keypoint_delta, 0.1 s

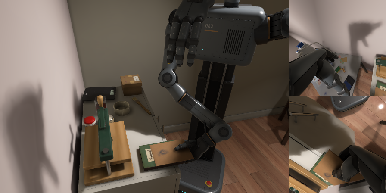R 148 683 594, -98 5 -17, 4 100 2, 16, tips 17 30 123, 25 62 124, 6 62 124, -14 61 122. L 93 157 456, 0 100 0, 42 0 91, 96, tips 17 13 122, 29 -106 123, 6 -107 125, -18 -107 121. Camera 700, 0 54 84, 100 0 0

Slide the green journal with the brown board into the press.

R493474519501516499500484498t505538482i498479491m500488494r501493498 L500500501
